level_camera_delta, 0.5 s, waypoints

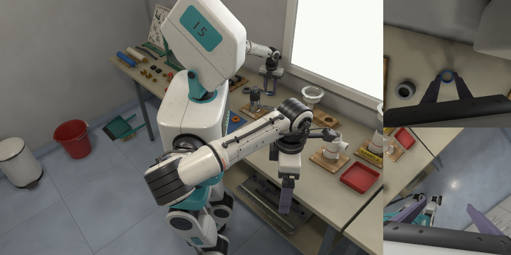R 173 702 504, 0 100 0, -20 0 -98, 128. L 348 1116 1502, 0 100 0, 87 0 -50, 42. Base. Camera 1133, -8 67 74, 99 11 0

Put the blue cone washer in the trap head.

L502465494500500500494 B500500500
